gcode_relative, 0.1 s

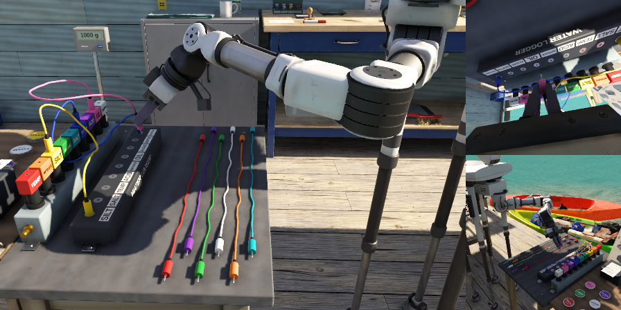R 814 -138 149, 60 -29 -74, 44 90 1, 13. Base. Camera 862 699 479, -26 -85 -46, -95 30 -1

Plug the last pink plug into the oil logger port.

G91 G1 X10.5 Y-9.6 Z-10.1 A-1.4 B-2.7 C2.0 S6.7
